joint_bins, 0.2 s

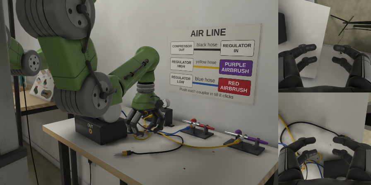R joints -1 -37 45 98 130 135 -20, 345 -193 64, 1 0 -100, -88 48 0, 40, tips 18 -28 131, 18 28 131, -18 28 131, -18 -28 131. L joints 17 -7 55 64 59 -147 -54, 488 321 135, 0 0 -100, 11 99 0, 40, tips 19 28 130, 18 -28 131, -18 -28 131, -18 28 131. Torso joints 812. Base. Camera -329 -535 362, 86 47 -20, 48 -88 0

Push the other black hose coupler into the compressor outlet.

126 121 131 129 134 121 93 79 128 128 128 128 128 128 128 128 128 128 128 128 128 129 127 127 127 128 128 80 128 128 128 128 128 128 128 128 128 128 128 128 128 128 128 128
